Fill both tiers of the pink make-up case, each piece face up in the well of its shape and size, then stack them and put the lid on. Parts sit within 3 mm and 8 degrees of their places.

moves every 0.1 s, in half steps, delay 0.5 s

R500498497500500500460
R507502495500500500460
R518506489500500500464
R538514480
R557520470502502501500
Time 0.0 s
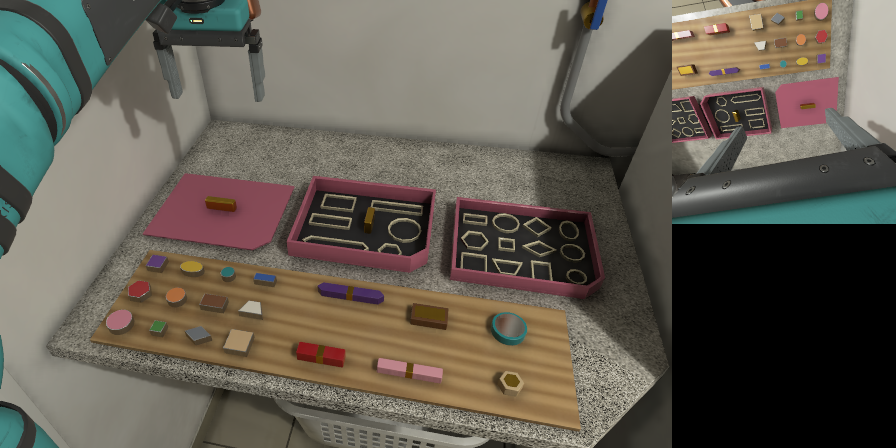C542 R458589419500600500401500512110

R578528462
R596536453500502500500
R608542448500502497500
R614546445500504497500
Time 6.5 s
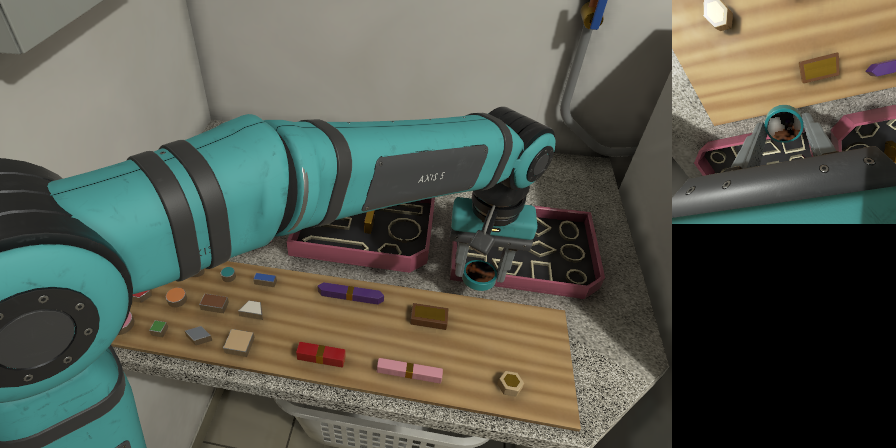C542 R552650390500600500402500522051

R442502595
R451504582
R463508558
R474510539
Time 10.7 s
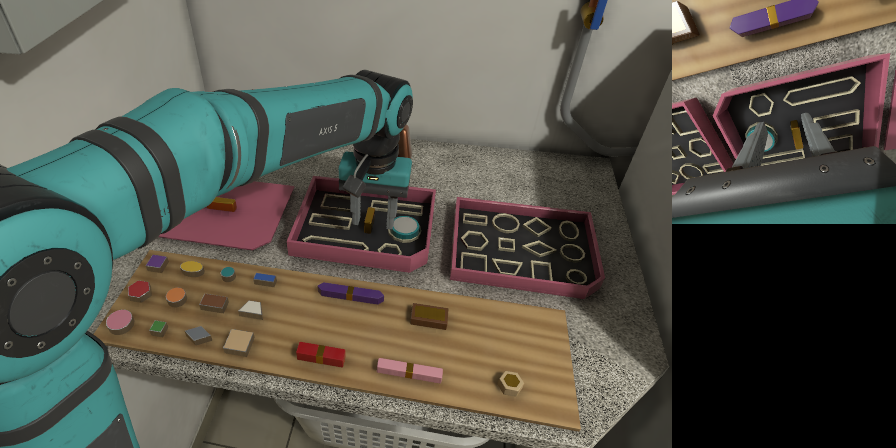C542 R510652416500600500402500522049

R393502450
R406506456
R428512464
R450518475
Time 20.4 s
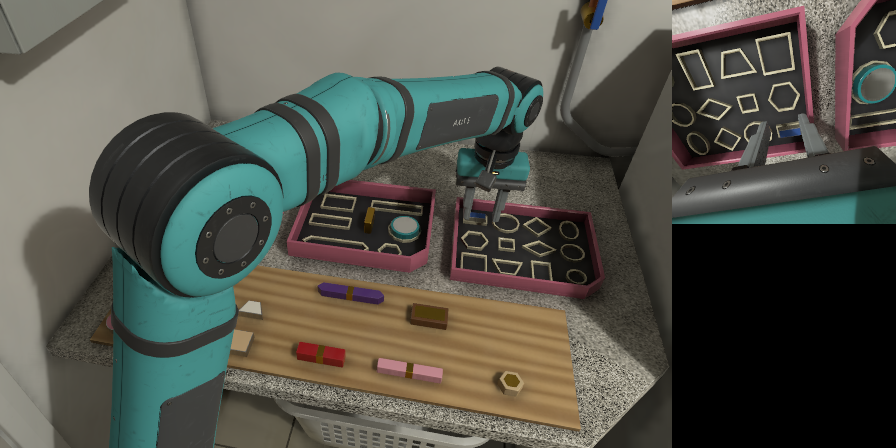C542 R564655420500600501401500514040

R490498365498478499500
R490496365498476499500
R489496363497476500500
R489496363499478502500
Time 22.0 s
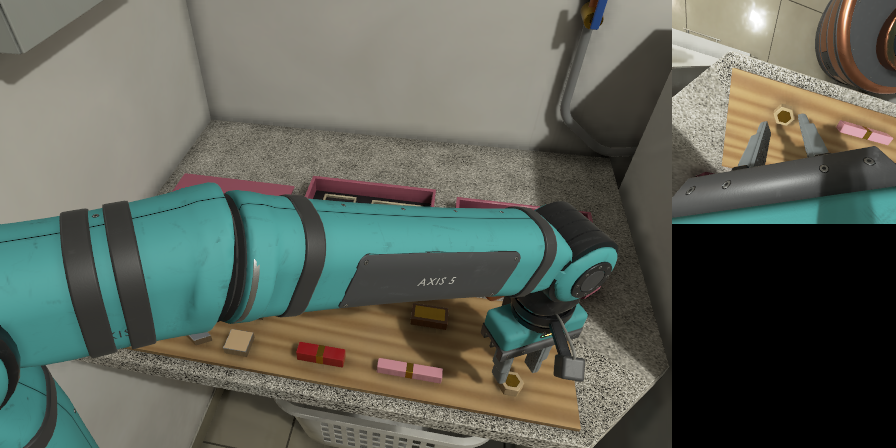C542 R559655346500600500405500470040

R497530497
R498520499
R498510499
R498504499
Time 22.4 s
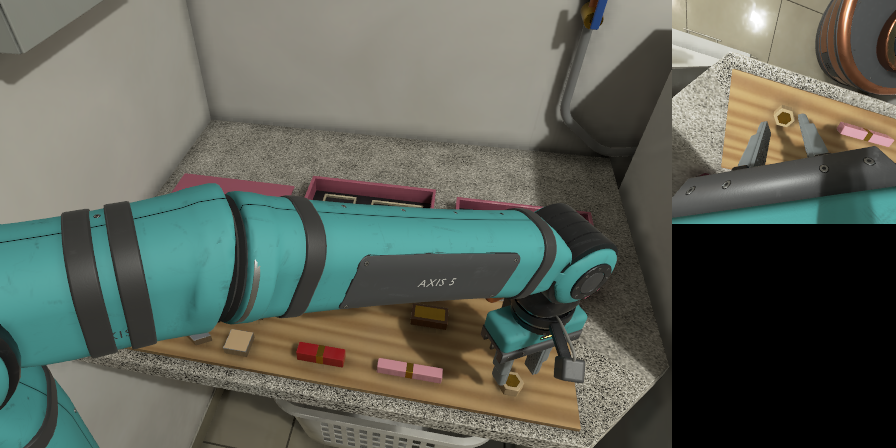C542 R559657346500600500405500470040

hold
hold
R498498499500500500481
hold
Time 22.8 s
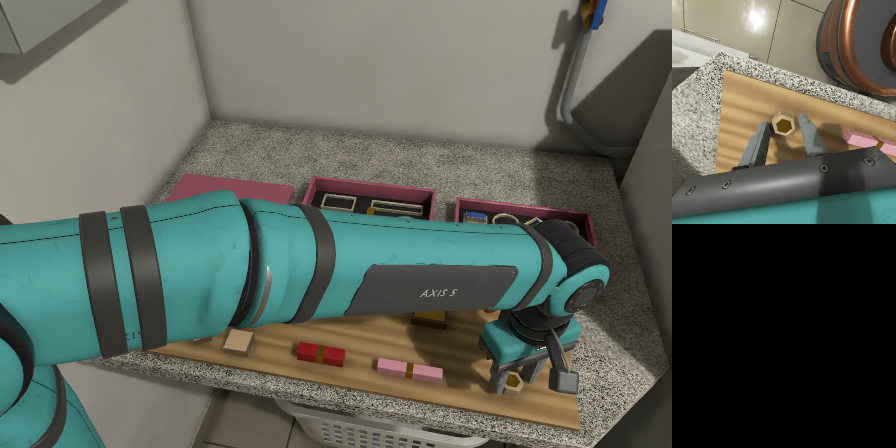C542 R559662346500600500405500470040

hold
hold
R498490499500500500492
R498474499
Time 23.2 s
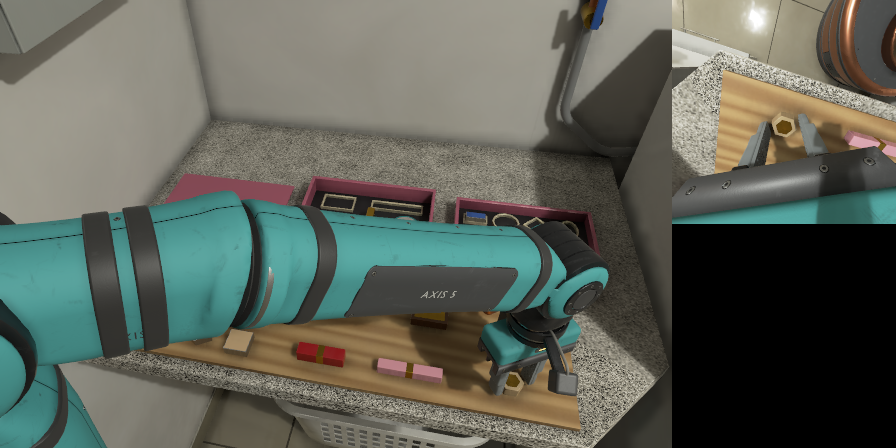C542 R559662346500600500405500470029

R493456508
R486440519
R471440546
R453450579
R441468605
R432482618
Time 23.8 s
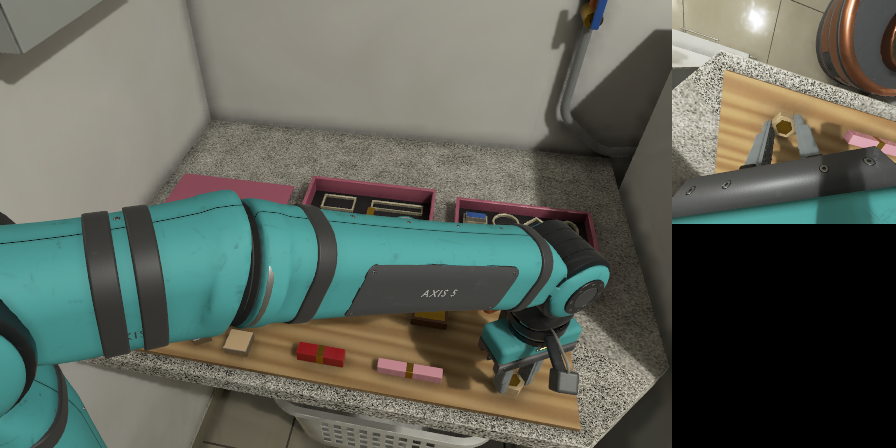C542 R559660346500600500405500470029

R430492621
R428496623
R428498623
R430500624
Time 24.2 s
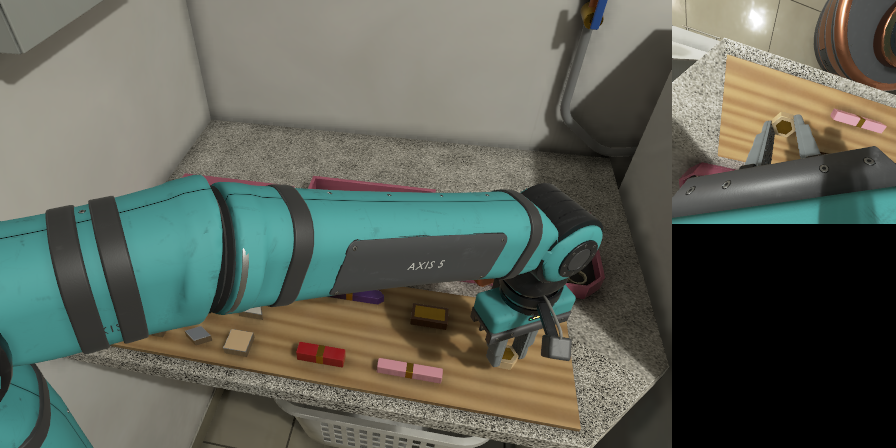C542 R554651355500600500405500470029

R431500623
R430500621
R432500616
R440502604
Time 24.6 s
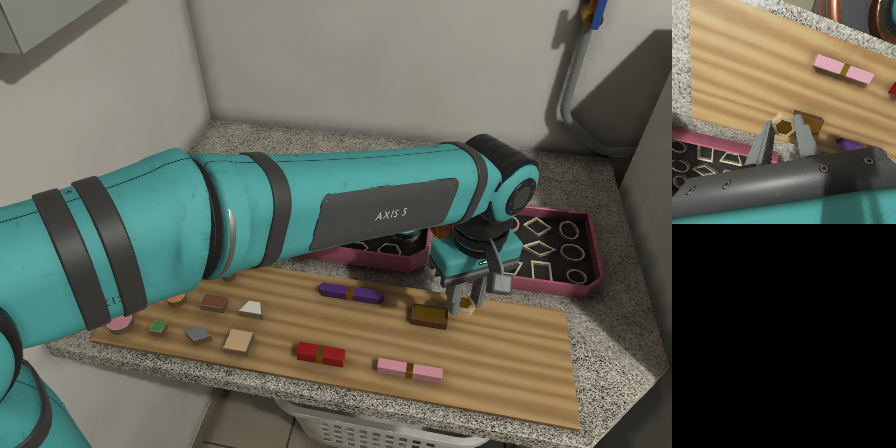C542 R542650376501600499405500470029

R452508583
R466512558
R480512533
R490508515
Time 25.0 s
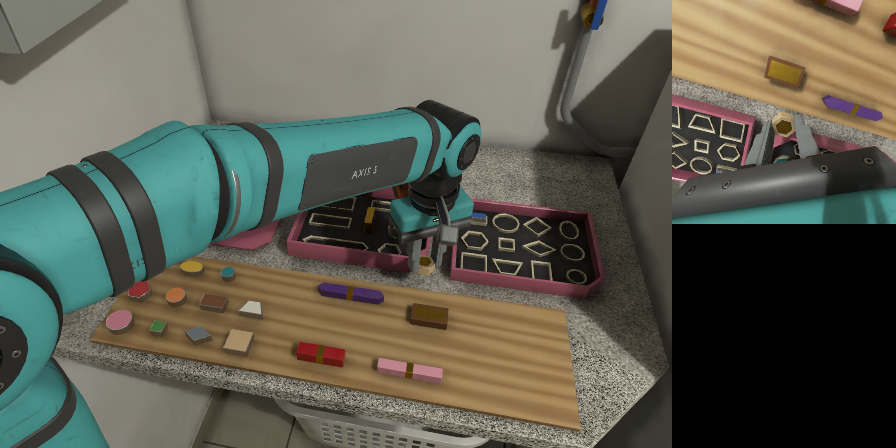C542 R531650397501600499405500470029

hold
R497498500
hold
hold
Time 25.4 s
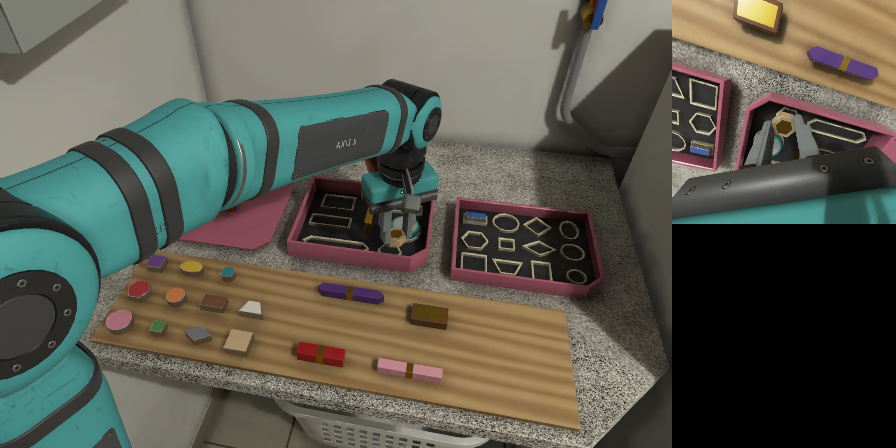C542 R523652411500600500405500470029

R498510499
R498522499
R498530499
R498528499
R498524499
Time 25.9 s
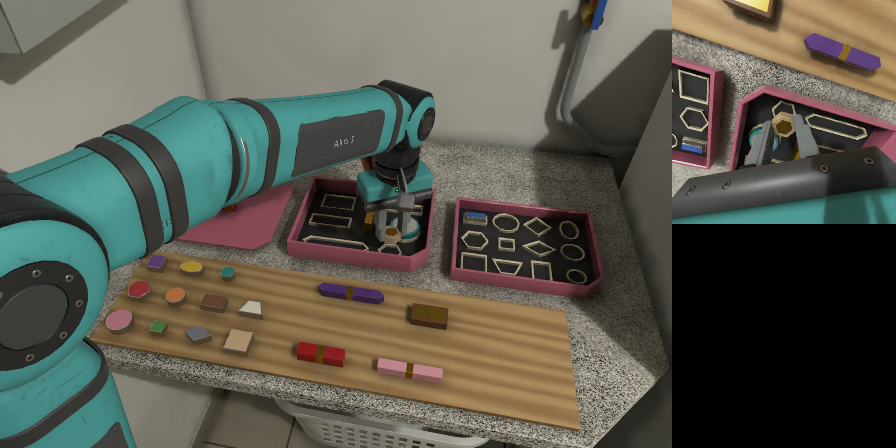C542 R522653412500600500405500470029

R498520499
R498516499
R497514497
R497510497
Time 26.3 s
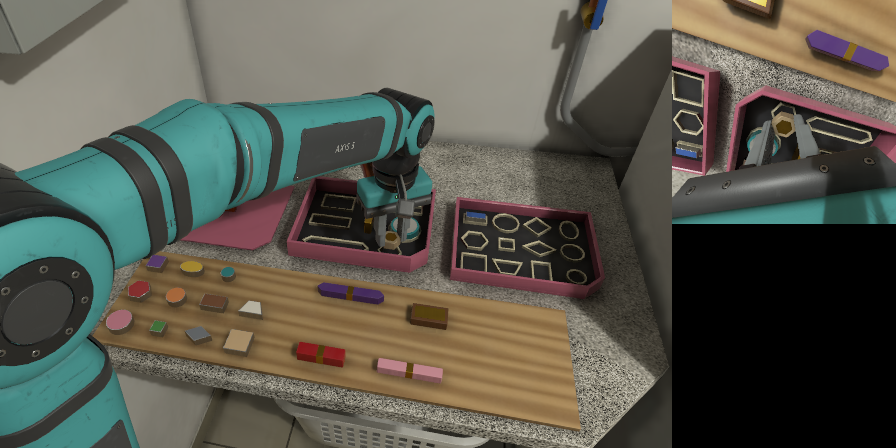C542 R522657412500600500405500470029

R498508499
R498504499
hold
hold
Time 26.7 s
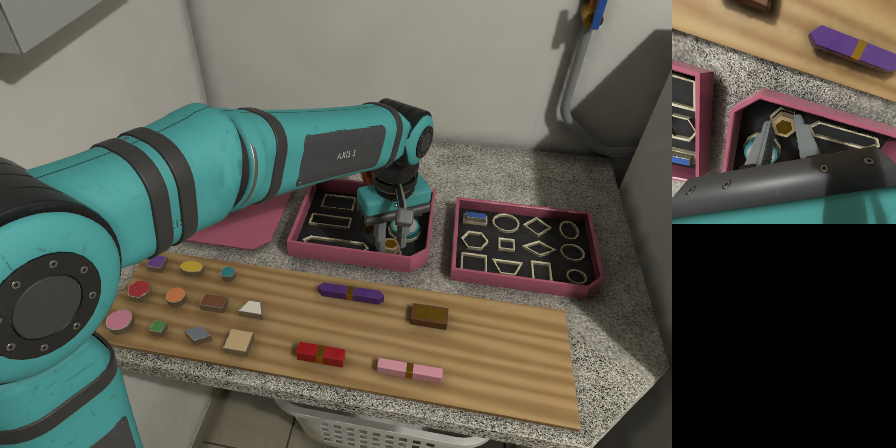C542 R523660412500600500405500470029

R498500499500500500510
R498500499500500500507
hold
hold
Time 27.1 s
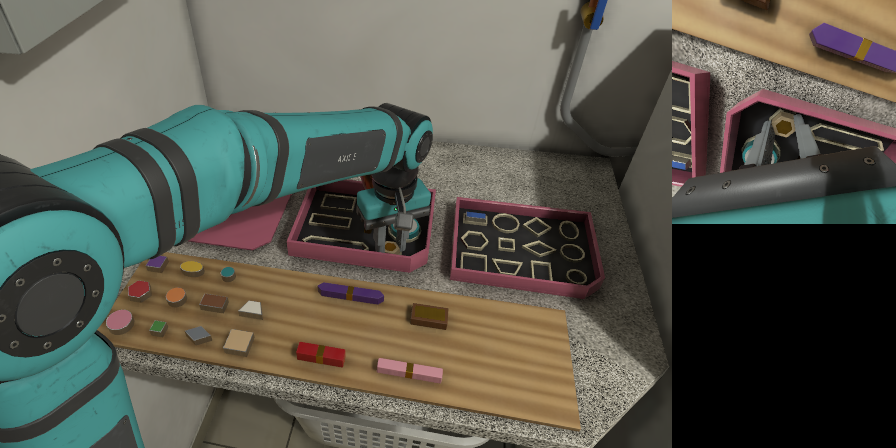C542 R522662412500600500405500470029

R497492497
R498482499
R498468499
R498456499
R485452493500494500500
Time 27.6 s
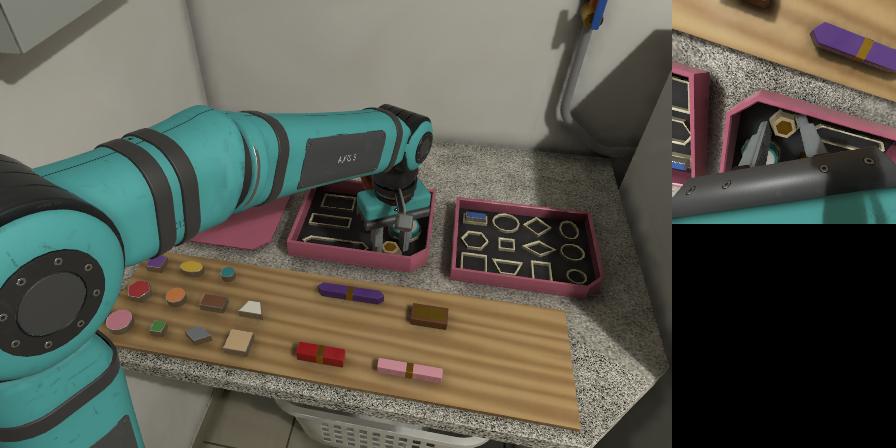C542 R523662412500600500405500470039

R463456479500482500500
R432466462500466500500
R403478448500452500500
R386488439500444500500
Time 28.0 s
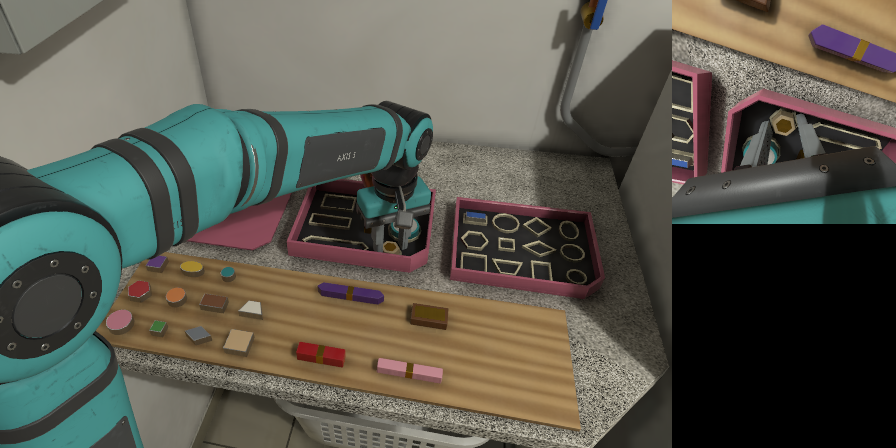C542 R523659412500600500405500470036

R377494434500440500500
R376498433499440502500
R375498434499438502500
R375500434499438502500
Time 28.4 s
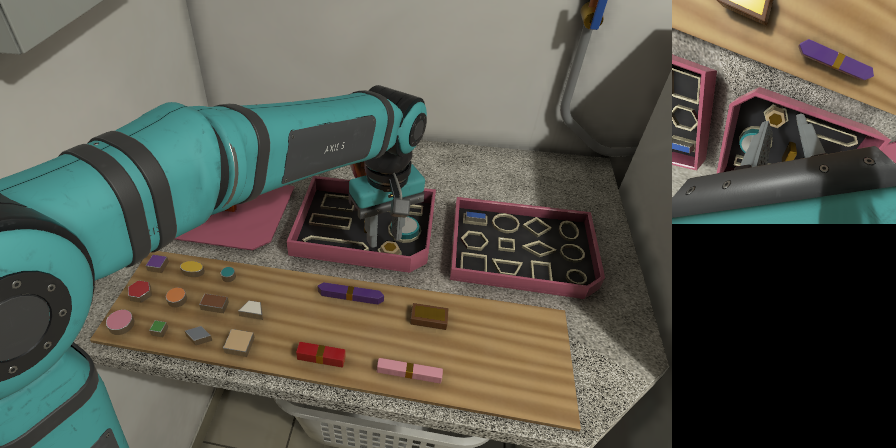C542 R516653408500600500409500459036

R376500433502438501500
R382502435500440503500
R395506441500444503500
R417512455499454502500
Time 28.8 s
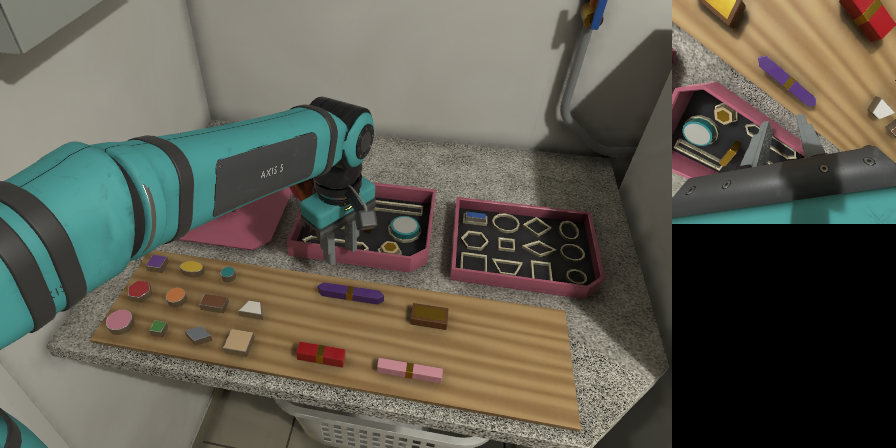C542 R495652397501600500429500430036

R444518470500466500500
R468516483500480500500
R485510493500490503500
hold
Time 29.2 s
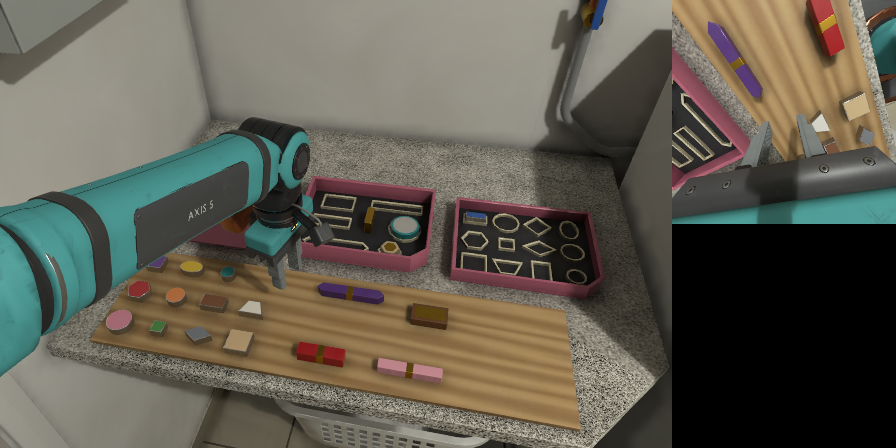C542 R475652386501600500458501409036

hold
R500498497500500500500
hold
hold
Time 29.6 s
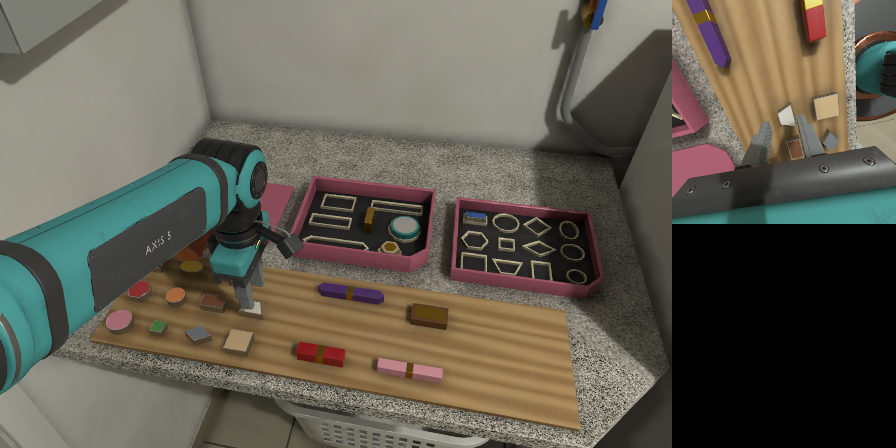C542 R465655382501600500477500403036

R500514500
R500528500
R500536500500502500500
R500530497
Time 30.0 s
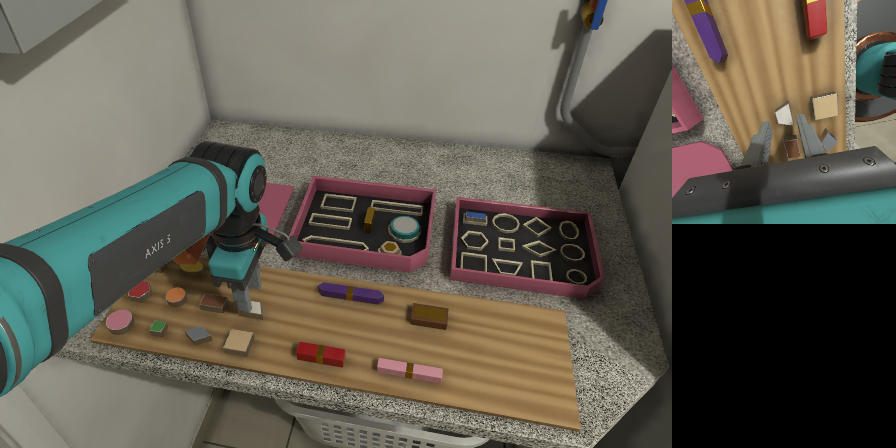C542 R465656381500600500478500403036

R500520497
R500512497
hold
R500502500500500500480
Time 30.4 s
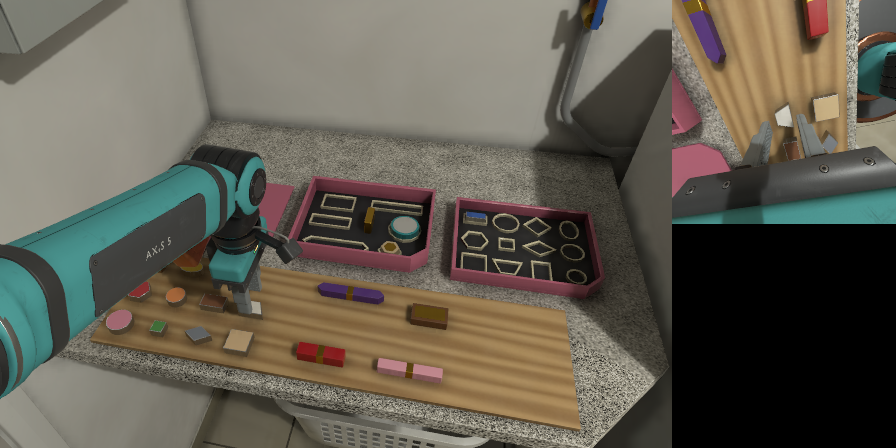C542 R465659382500600500478500403036

hold
hold
hold
R500496497
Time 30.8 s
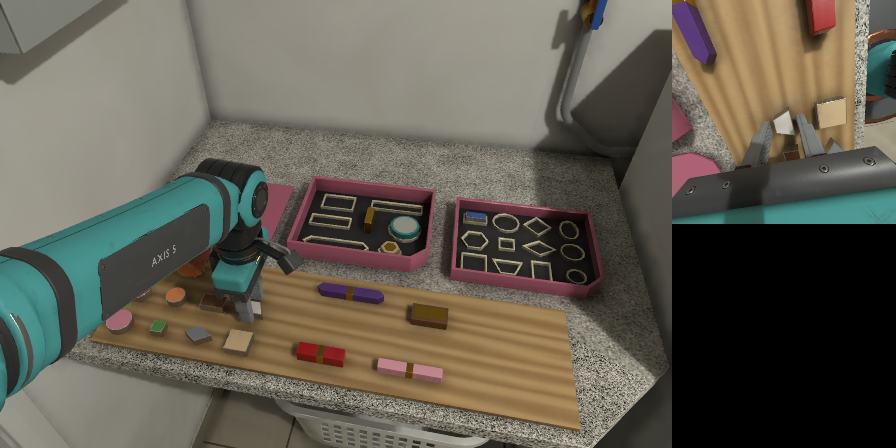C542 R465662381500600500477500403036

R500482497500500500492
R501466498500502500500
R508452499500514500500
R520448501500532500500
R544452507500552500500
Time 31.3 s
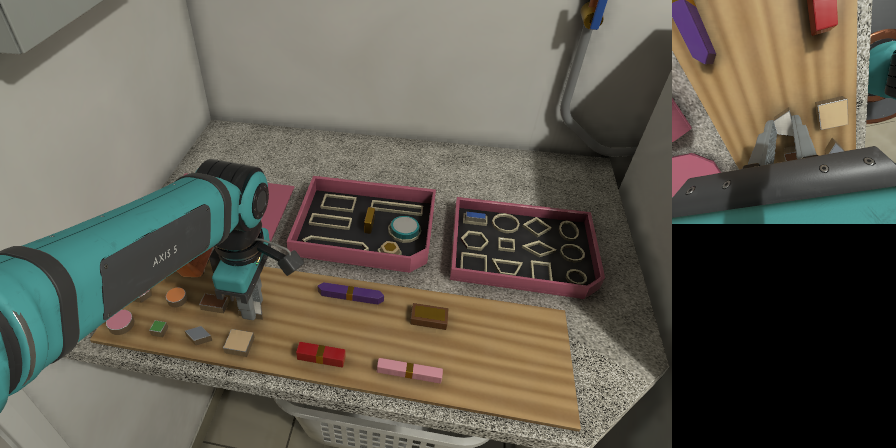C542 R465663382500600500477500403023

R566458512500566500500
R585472515500572500500
R593482514500576497500
R598492516500576497500
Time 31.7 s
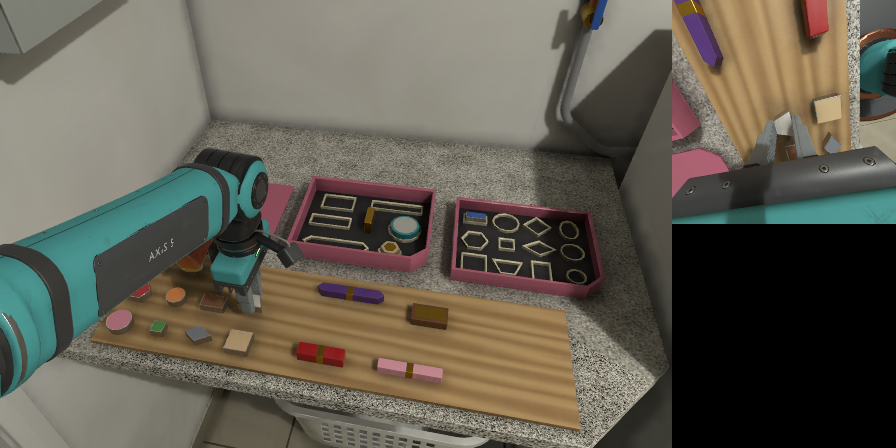C542 R466656382500600500470500405023

R598496516500576497500
R598498516500576500500
R598498516498576499500
R598498516498578499500
